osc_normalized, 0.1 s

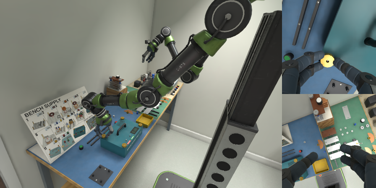R 534 -266 1243, 37 -4 -93, -26 -96 -6, 42, tips 0 -30 145, 12 29 147, -12 29 146. L 537 252 898, 1 0 -100, -96 -30 -1, 16, tips 0 16 145, 12 -17 146, -12 -16 147. Base. Camera 85 817 1556, 35 -82 -46, -90 -43 9

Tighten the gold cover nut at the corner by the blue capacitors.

[0.000, 0.000, 0.000, 0.000, 0.000, 0.000, 0.34, 0.000, 0.000, 0.000, 0.000, 0.000, 0.000, 0.000, 0.000, 0.000, 0.003, 0.009, 0.000, 0.006, -0.007, -0.335, 0.98, 0.000, 0.000, 0.000, 0.000, 0.000, 0.000, 0.000, 0.000, 0.000, 0.000, 0.000, 0.000]
